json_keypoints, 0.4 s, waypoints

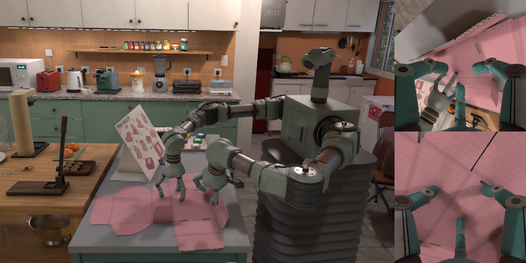R 585 -66 17, -1 0 -100, -100 0 1, 82, tips 0 -49 146, 42 24 146, -42 25 146. L 471 120 112, -1 -49 -87, 3 87 -49, 44, tips 0 30 133, 26 -15 133, -26 -15 132. Base. Camera 719 1150 693, -18 -93 -31, -98 18 2
{"right": {"points": [586.2, -66.1, 137.2, 636.1, -66.0, 16.8, 534.5, -66.2, 17.6], "thumb": [0.0, -49.0, 146.5], "index": [42.4, 23.9, 146.4], "middle": [-42.0, 24.8, 146.3]}, "left": {"points": [472.0, 178.8, 216.5, 471.8, 148.3, 96.1, 469.6, 92.6, 127.1], "thumb": [0.0, 29.8, 132.7], "index": [26.3, -14.9, 132.8], "middle": [-25.7, -14.7, 132.1]}, "base": [0.0, 0.0, 0.000]}

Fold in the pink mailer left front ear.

{"right": {"points": [584.3, -66.5, 126.9, 633.9, -66.4, 6.8, 534.4, -67.0, 6.9], "thumb": [0.0, -49.2, 146.5], "index": [38.0, 22.2, 147.3], "middle": [-42.0, 25.7, 147.3]}, "left": {"points": [409.3, 191.4, 183.2, 407.7, 155.7, 64.2, 405.4, 101.3, 97.8], "thumb": [0.0, 30.5, 133.2], "index": [26.5, -14.8, 132.9], "middle": [-25.5, -15.2, 132.4]}, "base": [0.1, -0.1, 0.000]}
